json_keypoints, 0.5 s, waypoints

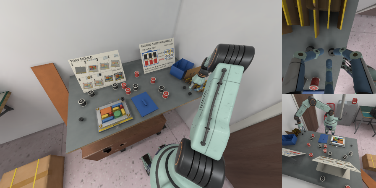R 349 -476 890, -1 1 -100, -89 45 1, 30, tips 0 -24 145, 19 11 144, -20 11 144. Base. Head -25 52. Camera 40 178 1521, 56 -26 -79, -42 -91 0
{"arm": {"points": [349.8, -477.1, 1009.6, 371.5, -487.7, 889.4, 326.9, -465.0, 889.8], "thumb": [0.0, -24.2, 145.0], "index": [19.1, 11.2, 144.4], "middle": [-19.6, 11.5, 144.3]}, "base": [0.0, 0.0, 0.000], "head": [-0.435, 0.907]}

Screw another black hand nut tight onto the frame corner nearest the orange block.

{"arm": {"points": [343.1, -483.7, 1002.4, 369.0, -496.3, 882.1, 315.5, -469.8, 882.7], "thumb": [0.0, -28.0, 145.9], "index": [24.7, 13.6, 146.4], "middle": [-24.0, 13.9, 146.3]}, "base": [0.0, 0.2, 0.000], "head": [-0.436, 0.905]}
